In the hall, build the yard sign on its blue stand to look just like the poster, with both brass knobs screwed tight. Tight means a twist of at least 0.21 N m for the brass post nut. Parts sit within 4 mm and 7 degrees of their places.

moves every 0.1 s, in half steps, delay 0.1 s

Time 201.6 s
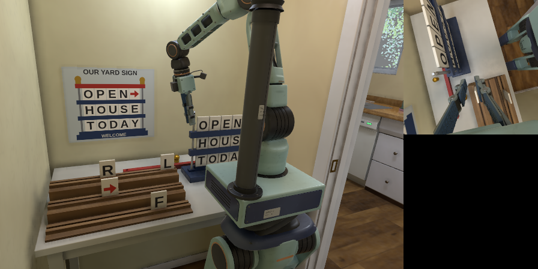C517 R490568507520598508539500408024e538460455

R428538449
R428538449
R428538447
R430538447
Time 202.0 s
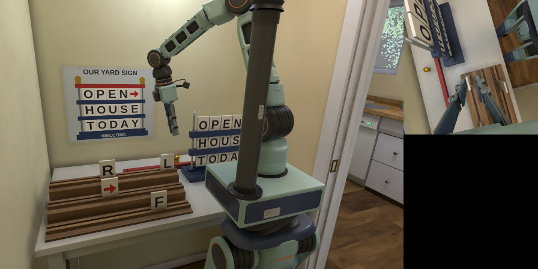C517 R476576497520598508539500408024e530463458

R430538449
R430540449
R430538449
R430538449
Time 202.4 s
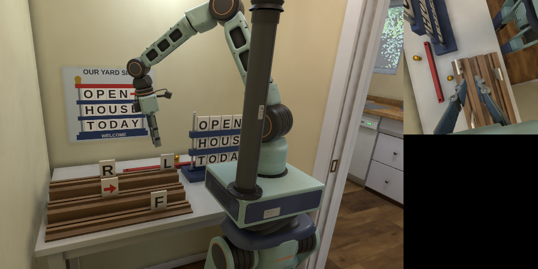C517 R459585483520598508539499408024e515470461

R430538447
R430538449
R430538447
R430538449
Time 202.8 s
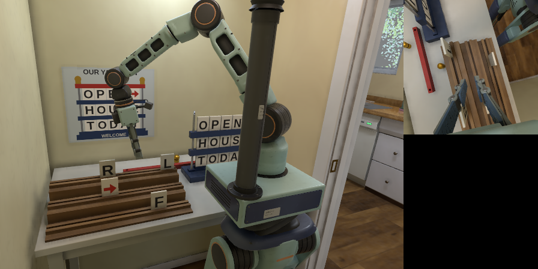C517 R445593473520598508539499408024e505477461

R430538449
R434536450
R448528460
R463520473
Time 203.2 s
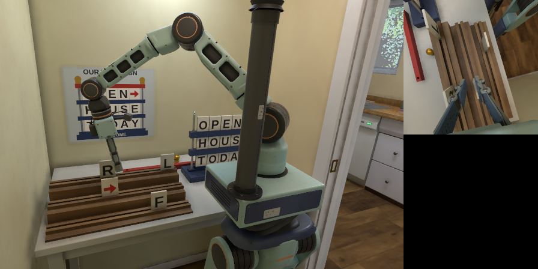C517 R430601461520598508539499408024e491487458

R482510489
R494504496
R500500500500498502500
hold
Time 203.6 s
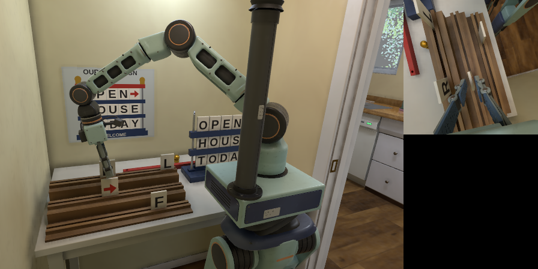C517 R425604458520598508539499408024e487492456

hold
R500500500
hold
hold
R500520500
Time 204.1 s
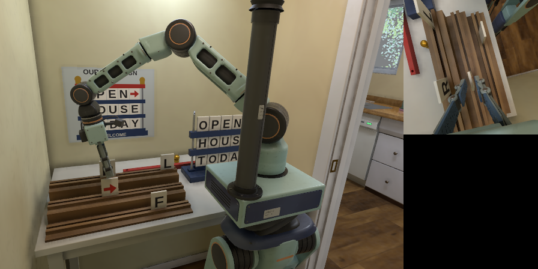C517 R425604458519598508540500408024e488491456

R500540500
R498546500
R498536500
R500524500
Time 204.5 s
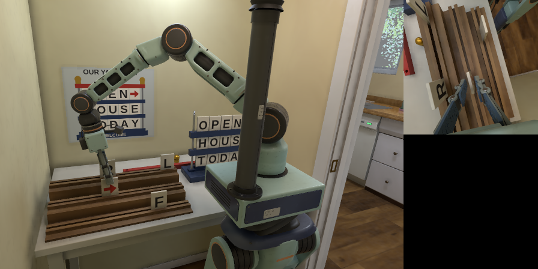C517 R425611458519598508540500408024e485494457

R500512502
hold
hold
R500500500500502502476
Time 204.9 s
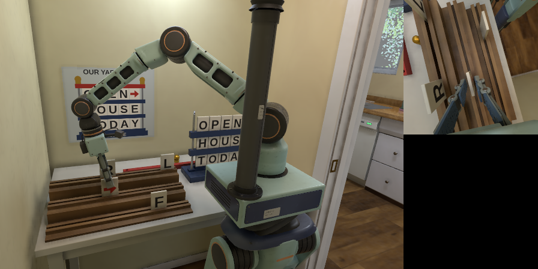C517 R425614458519598508540500408024e484496457

hold
R502500500500500500500
hold
hold
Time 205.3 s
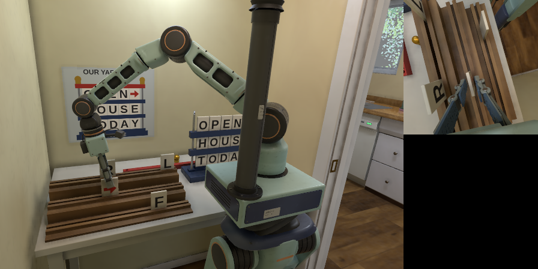C517 R425614458519598508539500408017e484496457

hold
hold
hold
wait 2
R500476500
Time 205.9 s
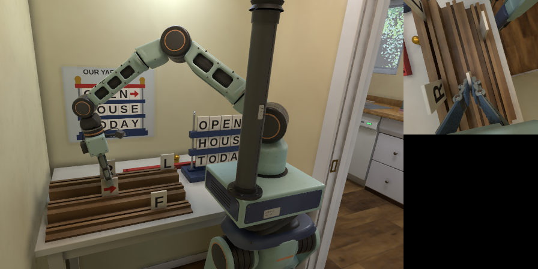C517 R425614458519598508539500408007e484496457

R502452502
R525436515
R549432532
R574442547
